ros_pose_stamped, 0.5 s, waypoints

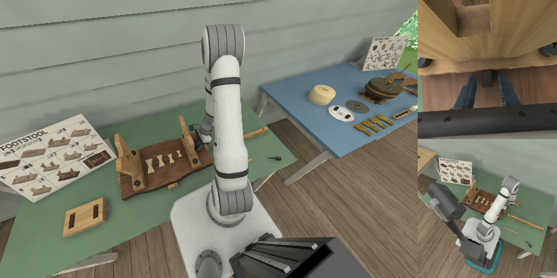R 428 -31 71, 3 42 -91, 100 -7 0, 35. Base. Camera -11 117 777, 52 -27 -81, -46 -89 0
pose: {position: {x: 0.4285, y: -0.0314, z: 0.0713}, orientation: {x: -0.715, y: -0.665, z: -0.158, w: 0.150}}
gripper: {position: 0.0348}
base: {forward: 0.0000, left: 0.0000, turn_left: 0.000}

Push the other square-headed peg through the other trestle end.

pose: {position: {x: 0.3786, y: -0.1161, z: 0.0986}, orientation: {x: -0.741, y: -0.635, z: -0.166, w: 0.141}}
gripper: {position: 0.0378}
